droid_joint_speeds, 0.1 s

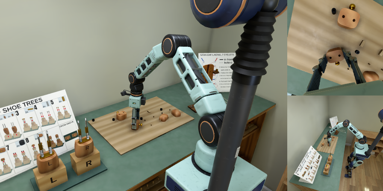R joints 14 53 10 85 -11 43 -41, 593 -71 43, 0 1 -100, 65 -76 -1, 59. Torso joints 438. Base. Camera -309 594 811, 69 -55 -47, -61 -79 3

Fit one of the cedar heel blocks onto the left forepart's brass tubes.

[0.00, 0.00, 0.00, 0.00, 0.00, 0.00, 0.00, 0.65, 0.000, 0.000, 0.000, 0.00]
